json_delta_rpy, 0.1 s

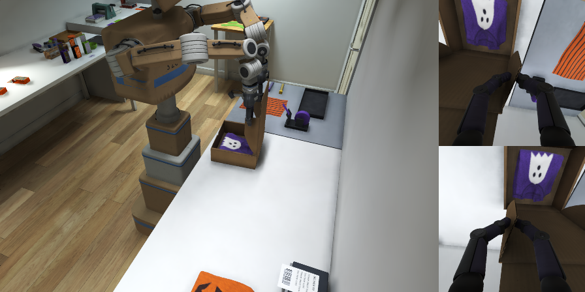R 480 -106 245, 7 1 -100, -13 99 0, 0, tips 0 -9 146, 0 6 146. L 465 101 245, 7 0 -100, -29 96 -2, 0, tips 0 8 146, 0 -8 146. Base. Camera 734 -1075 947, -29 71 -64, 93 38 0

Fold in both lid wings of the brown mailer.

{"right": {"position": {"x": -0.2, "y": 1.3, "z": -0.1}, "rotation": {"roll": 0.3, "pitch": -0.1, "yaw": 0.7}}, "left": {"position": {"x": 0.6, "y": -0.3, "z": -0.1}, "rotation": {"roll": -0.3, "pitch": -0.6, "yaw": 1.2}}}
